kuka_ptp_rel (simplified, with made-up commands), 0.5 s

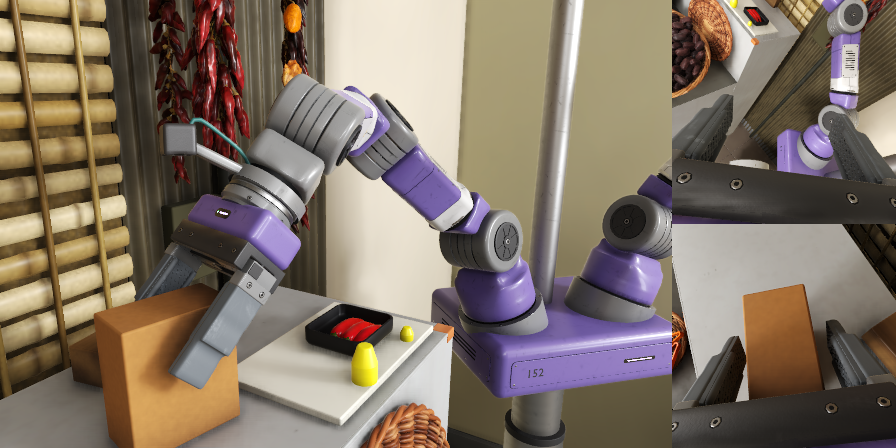R joints 64 30 51 59 108 -57 44, 481 -680 74, 37 -60 -71, -85 -52 0, 79. L joints 14 17 28 77 38 94 114, 388 39 227, -25 -87 -42, -93 11 34, 94. Torso joints 400. Camera 871 -633 266, -94 22 -25, 22 97 0

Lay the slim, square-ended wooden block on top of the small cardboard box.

R: PTP_REL {A1 10.12, A2 -14.70, A3 4.91, A4 11.27, A5 11.17, A6 0.44, A7 -0.13}
L: PTP_REL {A1 -0.07, A2 -0.06, A3 0.03, A4 0.09, A5 -0.01, A6 -0.11, A7 0.04}
